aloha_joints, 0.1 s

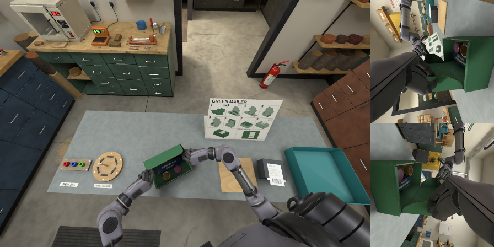R joints -22 9 129 71 -66 -127, 374 -109 157, 80 37 -48, -34 93 16, 0, tips 15 37 123, 21 49 125, 5 50 124, -12 41 57, -27 39 52. L joints -22 9 129 71 -65 -126, 375 110 158, 80 -37 -48, 34 93 -15, 0, tips 15 -43 121, 21 -54 124, 5 -55 124, -12 -43 55, -28 -40 51. Torso joints 604. Base. Camera 217 -29 838, 41 -21 -89, -46 -89 0
[-0.386, 0.161, 2.259, 1.237, -1.142, -2.207, 0.00, 0.015, -0.043, 0.121, 0.021, -0.054, 0.124, 0.005, -0.055, 0.124, -0.012, -0.043, 0.055, -0.028, -0.040, 0.051, -0.389, 0.153, 2.259, 1.232, -1.144, -2.211, 0.00, 0.015, 0.037, 0.123, 0.021, 0.049, 0.125, 0.005, 0.050, 0.124, -0.012, 0.041, 0.057, -0.027, 0.039, 0.052, 0.604, 0.000, 0.000, 0.000]

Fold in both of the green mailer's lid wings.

[-0.410, 0.092, 2.267, 1.193, -1.156, -2.206, 0.00, 0.019, -0.066, 0.109, 0.020, -0.040, 0.117, 0.005, -0.042, 0.118, -0.012, -0.043, 0.056, -0.027, -0.040, 0.051, -0.410, 0.079, 2.265, 1.182, -1.164, -2.209, 0.00, 0.019, 0.065, 0.110, 0.020, 0.031, 0.115, 0.005, 0.035, 0.115, -0.012, 0.042, 0.056, -0.027, 0.039, 0.052, 0.604, 0.000, 0.000, 0.000]
